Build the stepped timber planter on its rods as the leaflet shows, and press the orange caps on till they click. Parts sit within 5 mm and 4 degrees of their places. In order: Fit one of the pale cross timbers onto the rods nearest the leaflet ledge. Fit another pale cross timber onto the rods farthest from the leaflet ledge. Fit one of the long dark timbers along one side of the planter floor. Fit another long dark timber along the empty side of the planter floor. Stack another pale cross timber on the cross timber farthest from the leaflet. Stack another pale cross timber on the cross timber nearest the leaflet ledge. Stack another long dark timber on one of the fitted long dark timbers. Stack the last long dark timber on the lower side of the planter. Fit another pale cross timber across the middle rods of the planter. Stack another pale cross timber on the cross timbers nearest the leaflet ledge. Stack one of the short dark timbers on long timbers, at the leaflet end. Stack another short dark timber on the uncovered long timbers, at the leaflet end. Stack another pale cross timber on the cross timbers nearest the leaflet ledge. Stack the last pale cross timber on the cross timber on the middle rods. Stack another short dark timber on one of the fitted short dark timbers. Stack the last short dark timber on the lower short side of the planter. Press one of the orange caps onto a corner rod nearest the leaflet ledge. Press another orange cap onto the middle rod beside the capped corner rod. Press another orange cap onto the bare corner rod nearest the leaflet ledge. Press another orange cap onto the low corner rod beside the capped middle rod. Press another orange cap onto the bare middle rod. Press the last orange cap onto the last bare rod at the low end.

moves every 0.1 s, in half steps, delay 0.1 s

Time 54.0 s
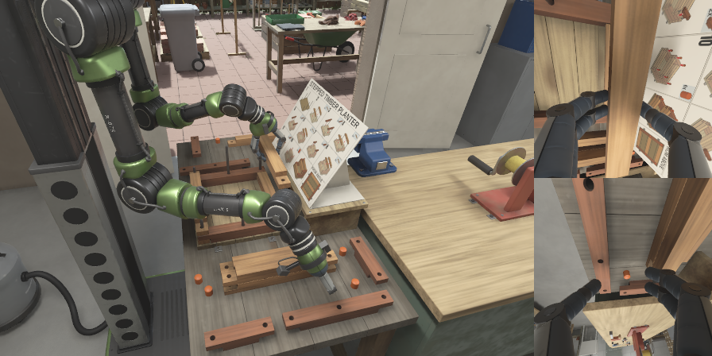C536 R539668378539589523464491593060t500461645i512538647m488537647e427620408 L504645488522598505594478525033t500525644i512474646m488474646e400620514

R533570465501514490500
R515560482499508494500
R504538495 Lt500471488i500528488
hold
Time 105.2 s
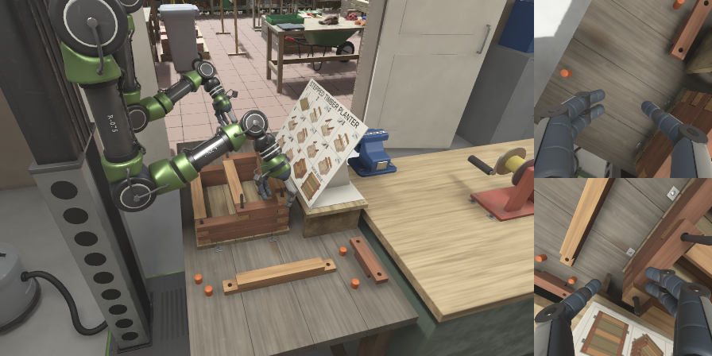C536 R509655436506600499423505563060t500461645i512538647m488538647e418620409 L461657565519597516566500425049t500534645i512467646m488467646e383619506

R509586372501568506500
R508588379503564505500
R506588391502558503500
R503580418501544502500
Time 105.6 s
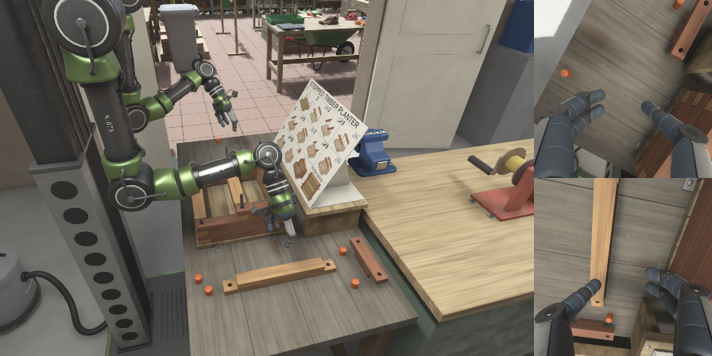C536 R511672411501600500459500591060t500461645i512538647m488538647e419620410 L461657565519597516566500425049t500534645i512467646m488467646e383619506

R501564449499528503500
R498540476498514501500
hold
hold
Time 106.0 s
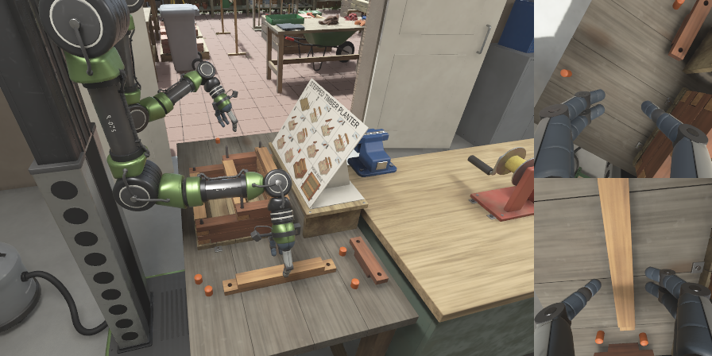C536 R512682402500600500474500597060t500461645i512538647m488538647e422620410 L461657565519597516566500425049t500534645i512467646m488467646e383619506

hold
R499500498
R499500498
R499506498t500505500i500495500m500495500
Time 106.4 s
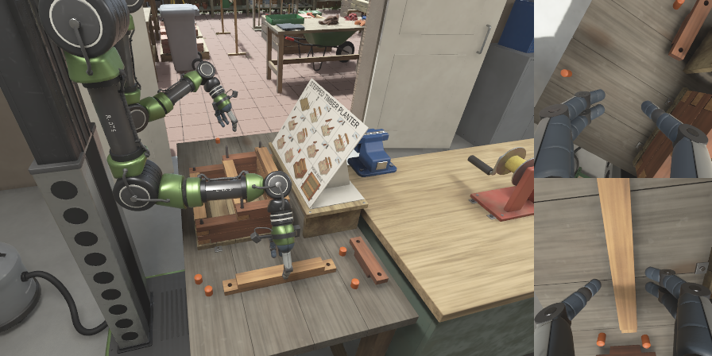C536 R512683402500600500475500597060t500461645i512538647m488538647e422620410 L461657565519597516566500425049t500534645i512467646m488467646e383619506

R497518499502500499500
R497532499t500505500i500495500m500495500
R497540499t500505500i500495500m500495500
R497540499t500505500i500494500m500494500
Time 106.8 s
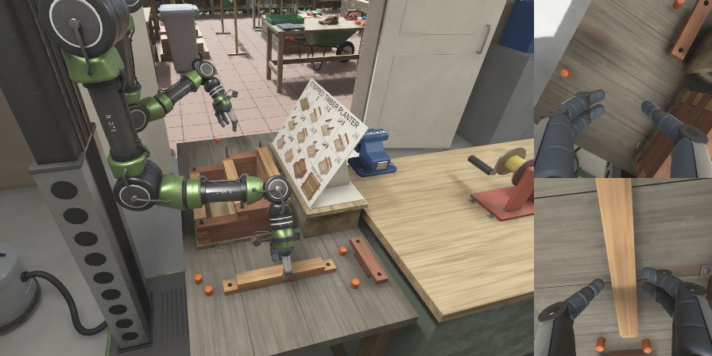C536 R512687402500600500475500597051t500466645i512534647m488534647e422620410 L461657565519597516566500425049t500534645i512467646m488467646e383619506

R499532498t500505500i500494500m500494500
R497522499t500505500i500494500m500494500
Rt500505500i500494500m500494500
R497504499t500505500i500494500m500494500
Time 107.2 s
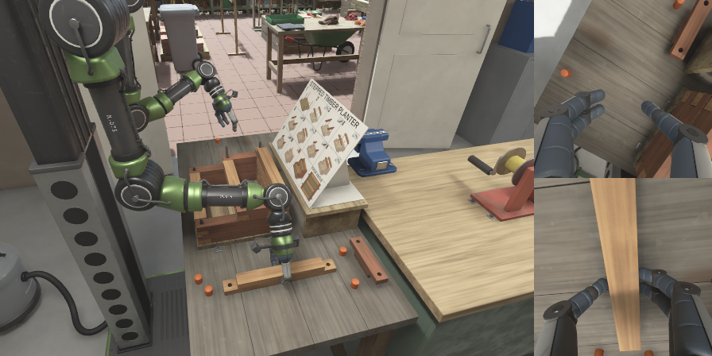C536 R512692402500600500475500597037t500472645i512526647m488526647e423620410 L461657565519597516566500425049t500534645i512467646m488467646e383619506

Rt500502500i500500499m500500499
Rt500513496i500490497m500490497
Rt500525490i500480493m500480493
Rt500534483i500472489m500472489
Rt500532484
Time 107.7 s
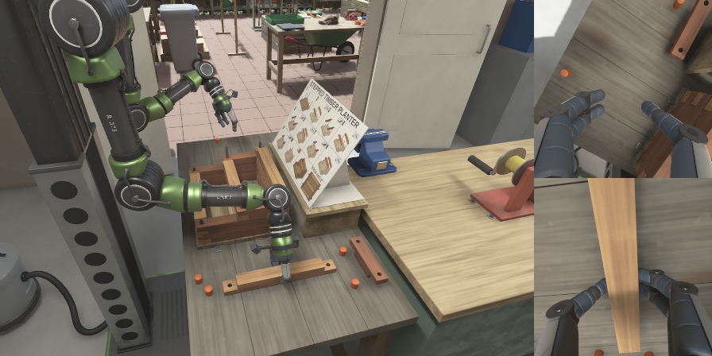C536 R512693402500600500475500597032t500475645i512524646m488524646e423620410 L461657565519597516566500425049t500534645i512467646m488467646e383619506

Ri500472489m500472489
hold
R498486501
R498464501
R500434500
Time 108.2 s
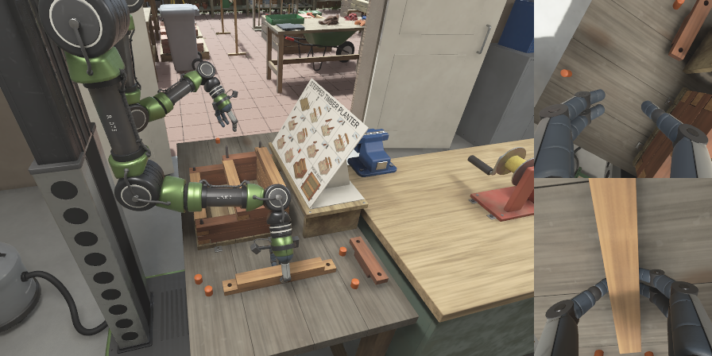C536 R512692402500600500475500597031t500476644i512525646m488525646e423620410 L461657565519597516566500425049t500534645i512467646m488467646e383619506

R500406500
R500388500
R498378501
R494376506500496500500
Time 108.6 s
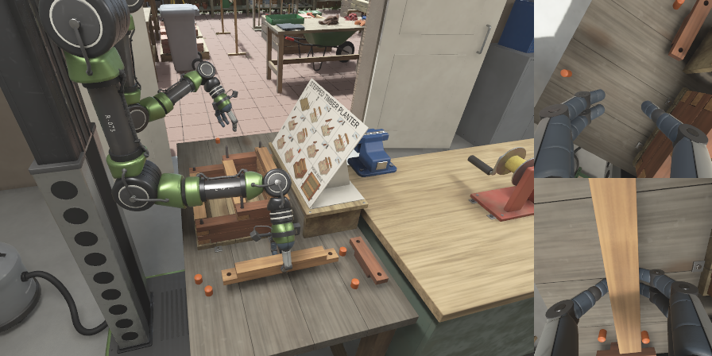C536 R512678402501600500475500597031t500476644i512525646m488525646e421620410 L461657565519597516566500425049t500534645i512467646m488467646e383619506

R487376514502488499500
R475384532503476498500
R460394552503460498500
R448412572506448499500
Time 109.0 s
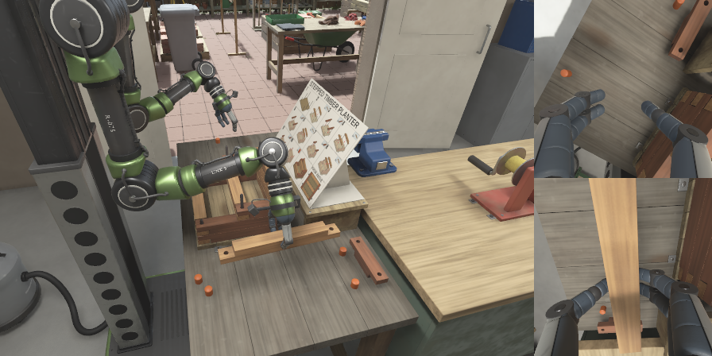C536 R509654406502600502466499594031t500476644i512525646m488525646e419620410 L461657565519597516566500425049t500534645i512467646m488467646e383619506

R440434586506438499500
R437458597506434499500
R437472606504430500500
R439482614503430501500
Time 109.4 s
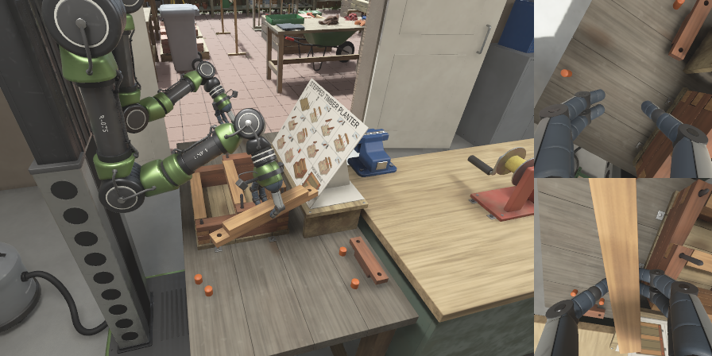C536 R499643421501600505434497575031t500476644i512525646m488525646e410619407 L461657565519597516566500425049t500534645i512467646m488467646e383619506

R442486622503430501500
R440492627501430502500
R440494631501430502500
R442496635498430501500
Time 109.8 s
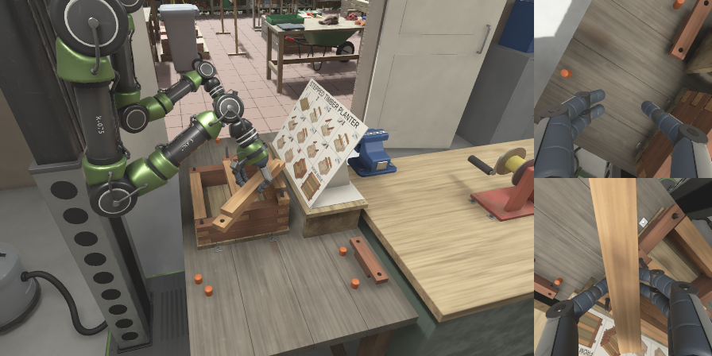C536 R490640440499600505411497545031t500476644i512525646m488525646e408619403 L461657565519597516566500425049t500534645i512467646m488467646e383619506

R443498637498430501500
R443500637497432499500
R445502631497436499500
R453508613499446498500
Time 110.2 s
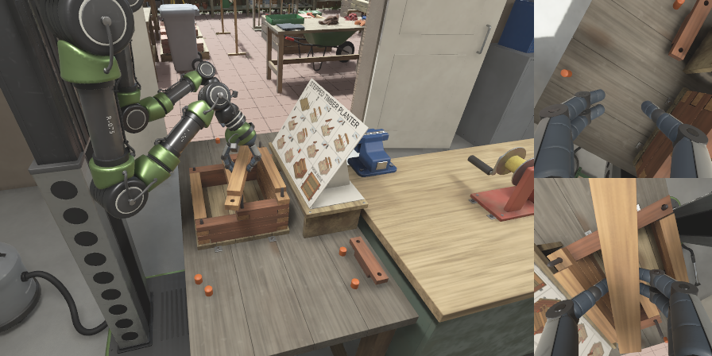C536 R479640466497600501400497499031t500476644i512525646m488525646e416620404 L461657565519597516566500425049t500534645i512467646m488467646e383619506

R466518583500460500500
R478522551500476500500t500530486
hold
R495506507503496501500
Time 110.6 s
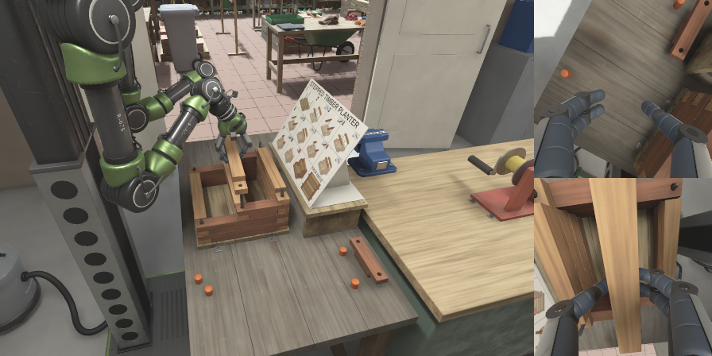C536 R473643480498600499403498476031t500476644i512525646m488525646e418620407 L461657566519597516566500425049t500534645i512467646m488467646e383619506

hold
hold
hold
R498508497
